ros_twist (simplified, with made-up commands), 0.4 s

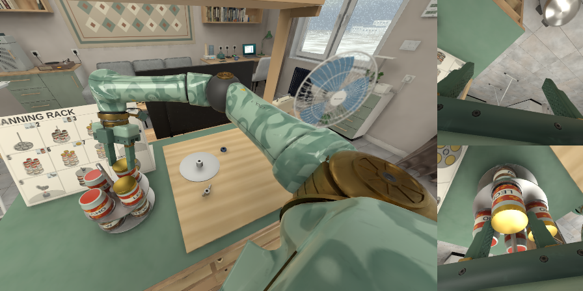R 582 -132 166, -14 31 -94, -91 -42 0, 54. L 444 315 309, 43 -1 -90, -1 100 -1, 110. Base. Head -52 39. Camera 161 -67 489, 48 -61 -63, -78 -62 0

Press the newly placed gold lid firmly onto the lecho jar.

right_twist: {linear: {x: -0.002, y: 0.001, z: -0.013}, angular: {x: 0.00, y: 0.00, z: 0.00}}
right_gripper: {position: 0.065}
left_twist: {linear: {x: 0.000, y: 0.000, z: 0.000}, angular: {x: 0.00, y: 0.00, z: 0.00}}
left_gripper: {position: 0.110}
cmd_vel: {linear: {x: 0.000, y: 0.000}, angular: {z: 0.000}}
head: {pan: 0.00, tilt: 0.00}
